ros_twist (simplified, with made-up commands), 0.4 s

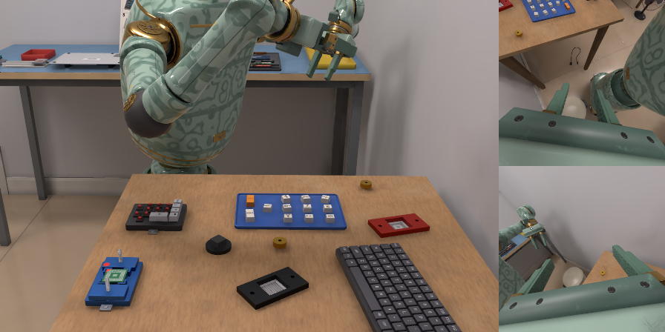R 589 -219 338, 21 90 -39, 96 -26 -8, 110. L 399 147 177, -7 -64 -76, -99 10 0, 47. Base. Camera 1040 -1162 531, -51 76 -40, 83 55 0

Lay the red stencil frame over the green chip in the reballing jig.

right_twist: {linear: {x: 0.260, y: 0.055, z: -0.237}, angular: {x: -0.38, y: 0.33, z: -0.42}}
right_gripper: {position: 0.110}
left_twist: {linear: {x: 0.000, y: 0.000, z: 0.000}, angular: {x: 0.00, y: 0.00, z: 0.00}}
left_gripper: {position: 0.047}
cmd_vel: {linear: {x: 0.000, y: 0.000}, angular: {z: 0.000}}
